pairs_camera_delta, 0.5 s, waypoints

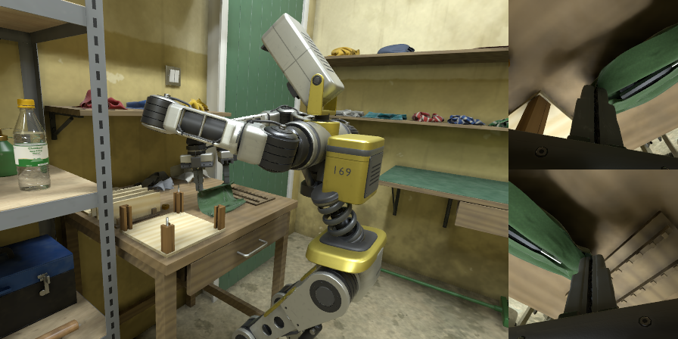R -110 43 1151, 5 99 15, -25 -13 96, 2. L -198 64 1036, 5 99 15, 100 -6 6, 2. Base. Camera 1182, 6 -97 -22

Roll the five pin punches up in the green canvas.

R: position x=-27 y=+32 z=+26 rotation rx=-3.3 ry=+0.9 rz=-4.9 grip=-2 | L: position x=-27 y=+32 z=+27 rotation rx=-3.8 ry=+0.9 rz=-4.9 grip=-2 | base forward=+0 left=+0 turn_left=+0.0
